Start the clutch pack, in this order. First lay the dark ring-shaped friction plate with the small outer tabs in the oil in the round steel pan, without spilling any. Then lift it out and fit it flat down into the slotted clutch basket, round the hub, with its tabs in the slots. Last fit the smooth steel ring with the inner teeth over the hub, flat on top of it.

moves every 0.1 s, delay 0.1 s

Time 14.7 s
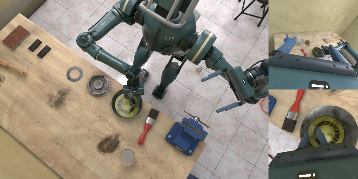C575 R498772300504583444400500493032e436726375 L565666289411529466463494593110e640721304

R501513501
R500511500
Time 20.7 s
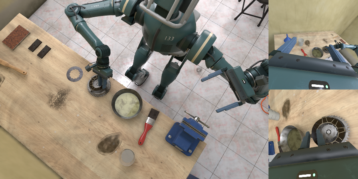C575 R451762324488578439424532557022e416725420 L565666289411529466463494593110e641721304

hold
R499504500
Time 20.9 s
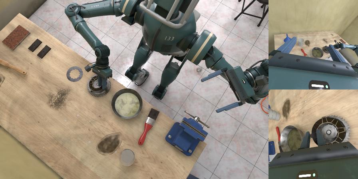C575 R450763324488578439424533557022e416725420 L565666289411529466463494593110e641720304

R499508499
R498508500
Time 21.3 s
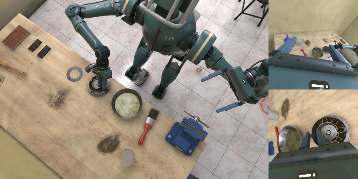C575 R450765324488578439424533556022e416726420 L565666289411529466463494593110e641720304

R499505501
R501505499500501500500
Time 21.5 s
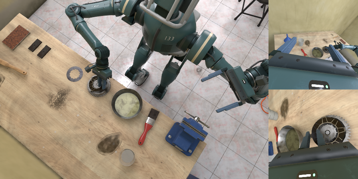C575 R450766325488578439424533556022e416727421 L566666289411529466463494593110e641720304

R502506498
R503506498
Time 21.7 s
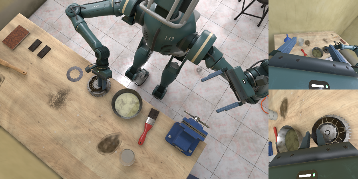C575 R450767324488578439424533557022e416727421 L565666289411529466463494593110e641720304

R502506499
R501505501
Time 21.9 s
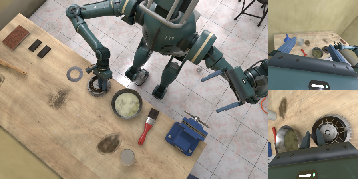C575 R450768324487578439425532557022e416728420 L565666289411529466463494593110e641720304

R499504502500499500500
R499503502501500501500
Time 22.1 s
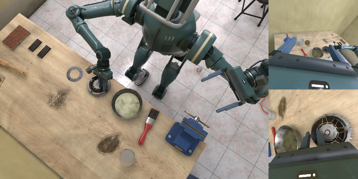C575 R450770324487578439424532557022e416729420 L565666289411529466463494593110e641720304

R500502501502500502500
R499502500502500503500
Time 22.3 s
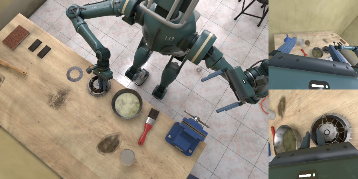C575 R450770325487578439424532557022e416729421 L566666289411529466463494593110e641720304

R498501499502500503500
R498501499
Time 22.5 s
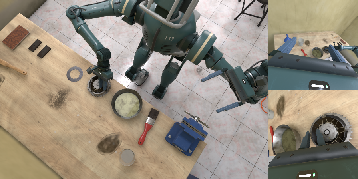C575 R450771325486579440423530557022e416729420 L566666289411529466463494593110e641720304

R498501499502500502500
R499501500
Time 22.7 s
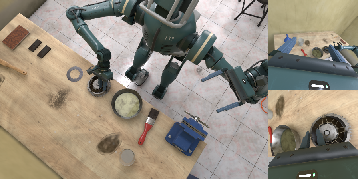C575 R450771324485579441423528557022e417729419 L566666289411529466463494593110e641720304

R500501501
hold
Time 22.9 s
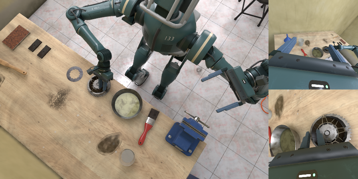C575 R450771324484580442423527558022e417728418 L566666289411529466463494593110e641720304

hold
hold
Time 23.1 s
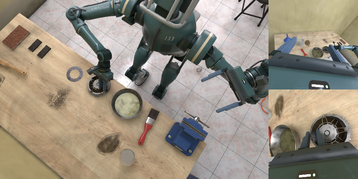C575 R450771324484580442423526558022e417729418 L566666289411529466463494593110e641720304

R500501501500500500510
hold
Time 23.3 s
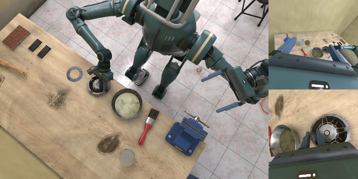C575 R450771324484580442423526558022e417729418 L566666289411529466463494593110e641720304

hold
hold
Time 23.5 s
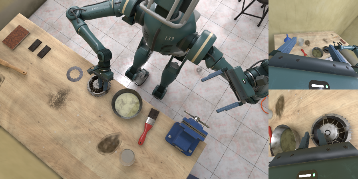C575 R450770324484579441423527557032e417729418 L566666289411529466463494593110e641720304

hold
hold
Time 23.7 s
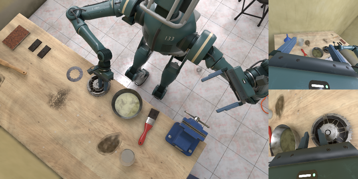C575 R450771324484579441423527557032e417729418 L566666289411529466463494593110e641721304

R498499501
R497496502501501500540
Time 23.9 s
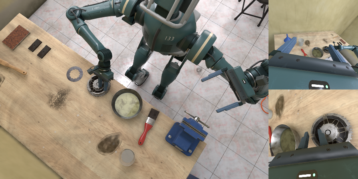C575 R450771324484579441423527557032e417729418 L566666289411529466463494593110e641721304

R493493505502501501540
R489489509502501502540
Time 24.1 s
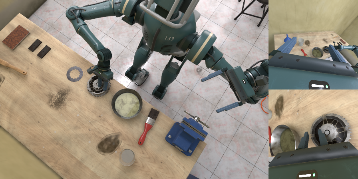C575 R449770325483580442423526558034e417728418 L565666289411529466463494593110e641721304

R480490517503503504540e497487518
R471492523504504505540
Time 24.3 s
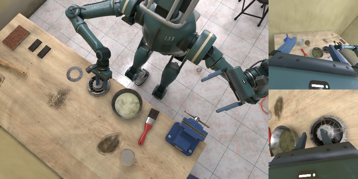C575 R447768327482580443423524559052e416727420 L565666289411529466463494593110e641720305

R464495529505504506540
R460498532506505506540
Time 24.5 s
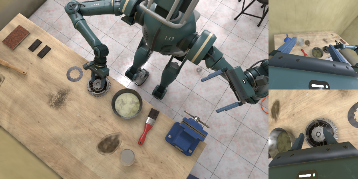C575 R441766331477581446424520562070e416724425 L566666289411529466463494593110e641720304

R459499534506505506500
R459499533506505506500
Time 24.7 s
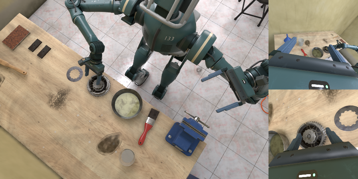C575 R433765338472582450425514565088e416723433 L565666289411529466463494593110e641720304

R462501529505505506500
R467505522505504505500
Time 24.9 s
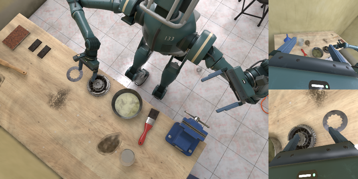C575 R424765345467583455427508568106e417722440 L565666289411529466463494593110e641720304

R474508513504503504500
R481509506
